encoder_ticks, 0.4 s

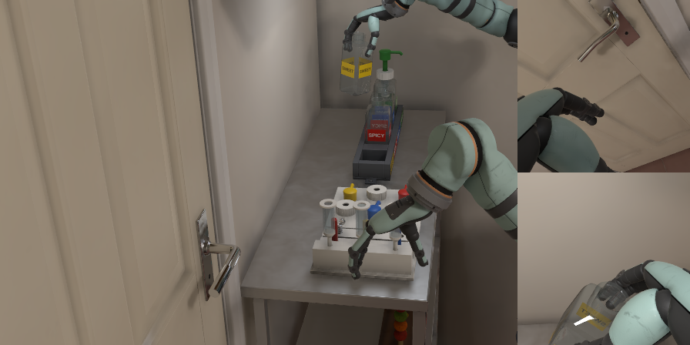R joints 2 63 22 117 76 -100 101, 433 -489 266, 34 23 -91, 64 -77 4, 49, tips 13 9 105, 17 70 105, 3 71 106. L joints 27 27 2 114 66 -127 64, 490 291 191, 0 1 -100, -100 -9 0, 81, tips 13 10 103, 18 -89 104, 3 -89 105. Torso joints 339. Base. Camera 649 1265 828, 2 -90 -44, -100 2 -7
2075,2764,2299,3382,2913,905,3197,49,13,9,105,17,70,105,3,71,106,2361,2360,2065,3349,2795,608,2782,81,13,10,103,18,-89,104,3,-89,105,339,0,0,2048

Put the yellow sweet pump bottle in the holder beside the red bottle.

2021,2707,2317,3473,2950,989,3031,34,14,29,102,17,58,104,3,64,105,2361,2360,2065,3349,2794,608,2782,81,13,10,103,18,-89,104,3,-89,105,339,0,0,2048
